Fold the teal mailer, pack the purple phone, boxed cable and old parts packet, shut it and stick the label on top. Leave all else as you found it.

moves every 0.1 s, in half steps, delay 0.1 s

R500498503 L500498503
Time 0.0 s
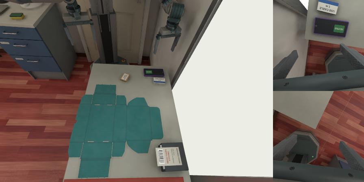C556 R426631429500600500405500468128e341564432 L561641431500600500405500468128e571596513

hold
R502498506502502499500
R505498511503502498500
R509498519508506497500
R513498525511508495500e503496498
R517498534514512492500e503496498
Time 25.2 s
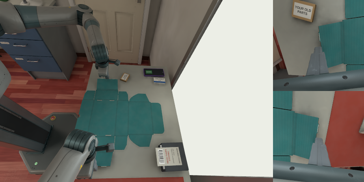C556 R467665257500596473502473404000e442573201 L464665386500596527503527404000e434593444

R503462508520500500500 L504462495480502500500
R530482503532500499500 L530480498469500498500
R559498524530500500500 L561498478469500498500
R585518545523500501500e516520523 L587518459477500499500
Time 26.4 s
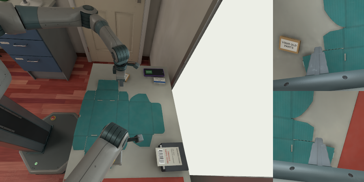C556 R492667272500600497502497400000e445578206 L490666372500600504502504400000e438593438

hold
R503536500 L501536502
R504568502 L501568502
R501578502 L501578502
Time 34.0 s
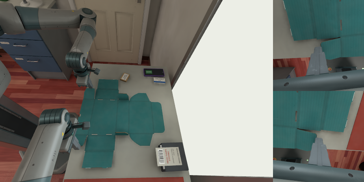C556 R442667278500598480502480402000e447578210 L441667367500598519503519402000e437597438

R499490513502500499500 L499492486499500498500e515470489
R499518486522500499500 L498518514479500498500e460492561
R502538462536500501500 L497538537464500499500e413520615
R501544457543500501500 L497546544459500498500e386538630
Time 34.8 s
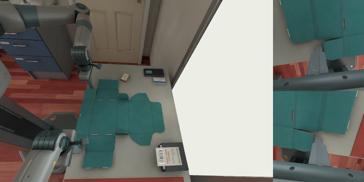C556 R443676275500599514502514401000e430587186 L440675370500599486503486401000e418600459

R499462540533500501500 L501462460469500498500
R497446554524500500500 L500446446474500499500
R496444580517500500500e531484529 L500446421483500500500
R496458600512500499500 L501456400487500499500
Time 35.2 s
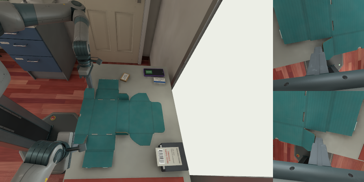C556 R442668284500596527502527404000e427586183 L441667360501596473503473404000e415599461

R498482606507500500500 L503482392493500500500
R496508607506500501500 L501506393493500500500
R494532591 L499532410
R493544569 L499544431e536540444
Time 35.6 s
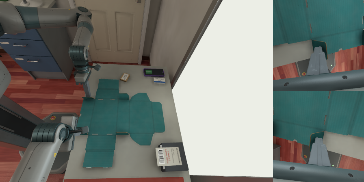C556 R442669301499595530502530405000e438588196 L441669344500595470503470405000e427604449

R496544545 L499544454e522532462
R497536530 L498536470
R496522515502500499500 L497522482
R498510507 L498510494
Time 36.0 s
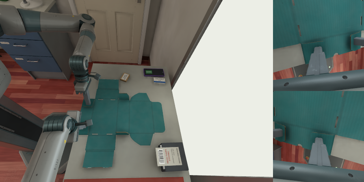C556 R442675306499595530502530405000e441594202 L441675339501595469503469405000e430609443

hold
hold
hold
hold
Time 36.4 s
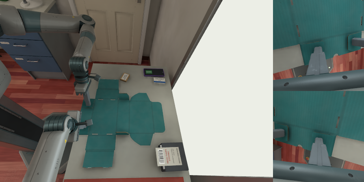C556 R442675306499595531502531405000e441594202 L441675339501595469503469405000e429609443

hold
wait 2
R501470467496500501500e492468479 L497474530504500499500
R505442435490500500500e482440459 L498448558509500499500
R520430409483500497500e476424450 L498436588514500499500
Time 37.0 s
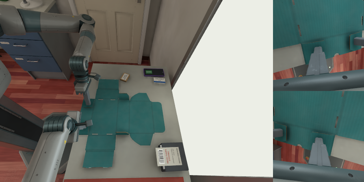C556 R443672302499596529502529404000e440590199 L441672343501596471503471404000e428606446

R537440411476500495500e486426468 L491446596518500501500
R568458451473502490500 L458472575523502508500
R593474502472502486500 L426496541523502515500
R590490559475502483500 L414516498521502519500
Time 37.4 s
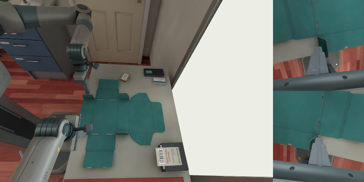C556 R452663292504599516502515401000e441580199 L436666355498598482503482402000e426599452

R571502594478502484540 L428524469517502517500
R549510615481502481540e575498661 L453520465
R537520616484502482540e563504665 L475510476
R525548596489500485540
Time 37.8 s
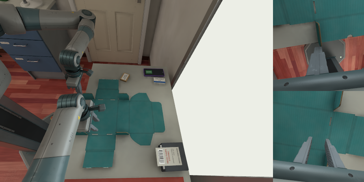C556 R463665308513599503502503400049e453579224 L427669351491599490503490401000e432602443

R514578567493500490540 L499496498
R506588532496500495527 L522476499
R501578512 L548456498
R500548500 L568444498
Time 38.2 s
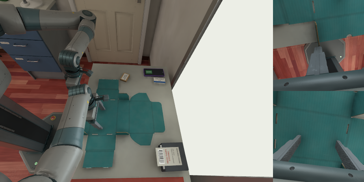C556 R465677318517599500502500400103e456587236 L429666351490599489503490401000e433600442

L579448500
L588464502
L597478504e513472491
L594496503
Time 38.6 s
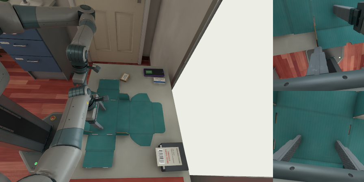C556 R465677318518598500502500400103e456587236 L444658351489599489503490401000e435594442

L584508503
L568518502
L554518503499504498521
L532482506495524496500
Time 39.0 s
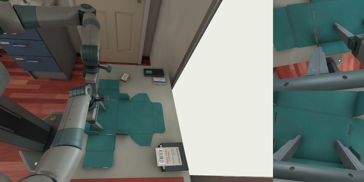C556 R465677318518598500502500400103e456587236 L454660351490599489503489401001e437593440

L513446511488548494538
L517436510487568492500
L534454505491578494519
L554480500495580496500
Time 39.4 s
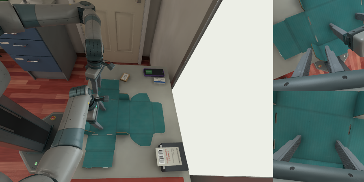C556 R465677318518598500502500400103e456587236 L458651353489598487465484408058e436590442

L569492497496580498518
L575496498496582498500e531488455
L576498499496582498519
L576498499496582498500
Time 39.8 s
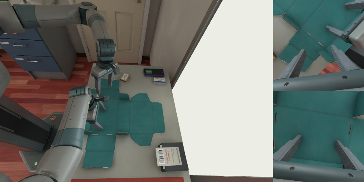C556 R465677318517598500502500400103e456587236 L471651353484598491427482435096e441588435

L576498499495582496519
L578498498496582495500
L575502498496580495511
L565520497496572495500
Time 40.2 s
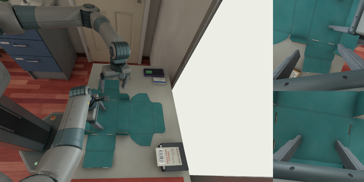C556 R465677318518598500502500400103e456587236 L482651352482598496406482470126e446587425

L553544498498558497500
L530578500499538498500e507530473
L508596501
L476558500
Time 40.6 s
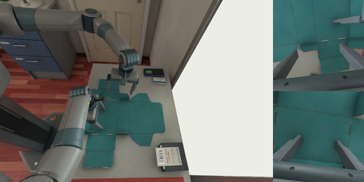C556 R465677318517598500502500400103e456587236 L488661352482598499402482497126e448591420

L450504499
L432458498500500500500
L414452498499500506500
L407462498499500513500
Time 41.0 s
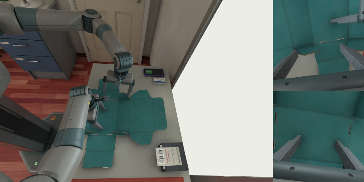C556 R465677318517598500502500400103e456587236 L481658352485599499401485497128e446590425

L406476497499500516500
L412494498499500516500
L417506498
L427516499500500507500
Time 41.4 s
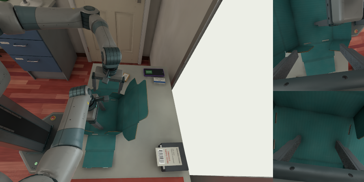C556 R465677318518598500502500400103e456587236 L467655352481598499402481497126e444591429

L440520499501500502500e491510514
L457522499501500494500
L474520499502500486500
L487518499500500480500
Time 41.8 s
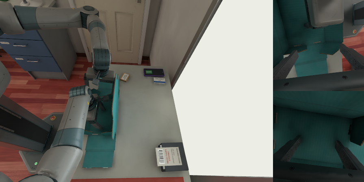C556 R465677318518598500502500400103e456587236 L459658351487599499401487497126e442592432

L492518499501500477500
L503512500501500487500
L514506502500500497482
L526504501
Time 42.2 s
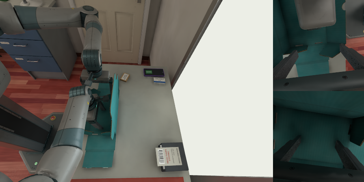C556 R465677318518598500502500400103e456587236 L460660351496600500400496497108e441592434

L530506500500500503474
L533512501500500497500
L533512501500500490475
L526522498
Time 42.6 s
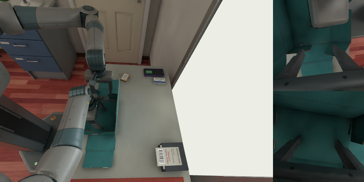C556 R465677318518598500502500400103e456587236 L464661352498600500400498497059e442592433

L514520495499500496485
hold
hold
L502514496
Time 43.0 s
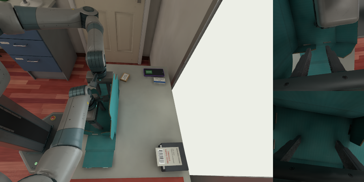C556 R465677318518598500502500400103e456587236 L466662351501600500400501497043e442593433

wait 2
R493492493500500503500
R486454488500500507471e499464486
R468424476502500513500e495448466
R452402468506500515460e490440448
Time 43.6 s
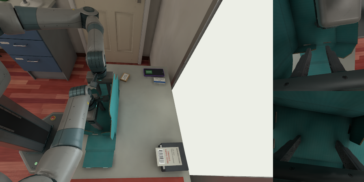C556 R464674317515599500502500400078e456583234 L467662351501600499400501497043e442593433

R427418457508500521465e482458431
R410438451510498525460e476472423 L496514498501500504500
R397466454510498525468 L496514498500496510500
R389486460510498525487 L498512497499492516500
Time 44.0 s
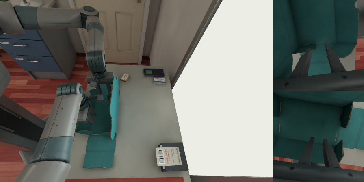C556 R450660309503600506502506400004e453577222 L467661351501600500400501496044e442593432

R380506468508498524500 L498510497497488520500
R384522473505498521500 L498508497498486521500
R418544483503500515500 L498508497498486521500
R459560491501500509500 L498508497498486521500
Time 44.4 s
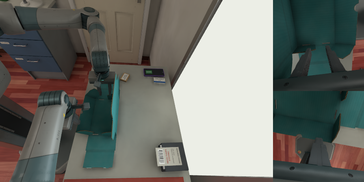C556 R433661305492599510502510401000e450583215 L467661351493600499401493491043e443593431

R498548497
R520520500
R533490501e500484497
R541474502e502472499 L496512501499498506500
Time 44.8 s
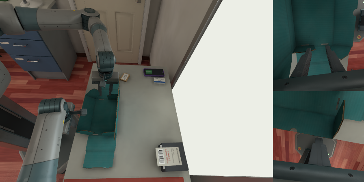C556 R432668304489599510502510401000e449586214 L467660350487599498402486486043e443593430

R548470502e502470499
R554474503 L497512502501502504500
R554482503 L496514505501520504500
R548490502 L495514511501542504500
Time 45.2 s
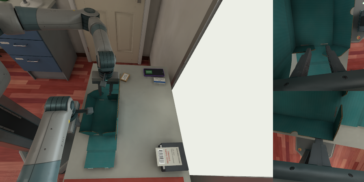C556 R441663304489599510502510401000e449582214 L467660350487599498402486488043e443593430

R533494501 L497514512501558504500
L497514512501562502500
R507500500 L497516510499546496500
L496518505499526488500e494500512
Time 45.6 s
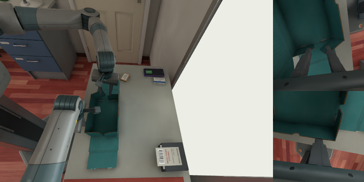C556 R446663304489599510502510401000e449581214 L467661352488599502403488519044e444592429

L494518502496510481500
L493518500495502479500
L493518498495500484500
L492516499497500492500
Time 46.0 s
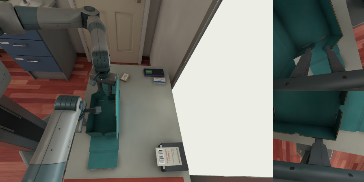C556 R446663304489599510502510401000e449581214 L468661353498600501403498523043e442592433

hold
L490516497
hold
hold
L492514499501500512500
